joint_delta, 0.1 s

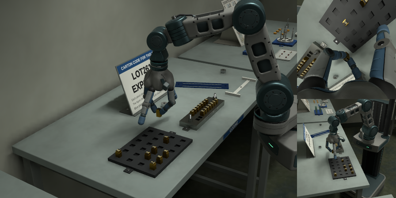R joints -37 56 14 100 4 65 17, 548 -35 991, 1 -3 -100, 77 -64 3, 9, tips 0 -13 155, 112 0 148, 0 14 157, -111 0 148. Torso joints 578. Base. Camera 706 1186 1604, -9 -90 -42, -99 11 -3

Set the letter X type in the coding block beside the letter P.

R445591421597546462424491t500525484i493500505m500459466r507500504 B500500500
